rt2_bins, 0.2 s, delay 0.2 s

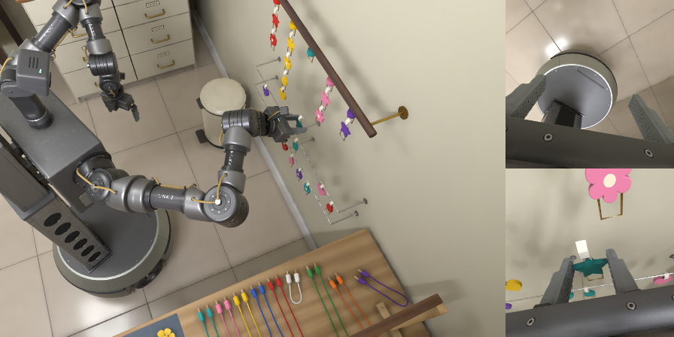R 639 -506 1015, 82 -33 -47, -37 -93 0, 43. L 330 121 746, 0 0 -100, 39 -92 0, 110. Base. Camera -25 -883 2085, 36 30 -88, 70 -71 4

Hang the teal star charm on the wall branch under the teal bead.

0 136 142 162 128 128 128 156 128 128 128 128 128 128 0 128 128 128
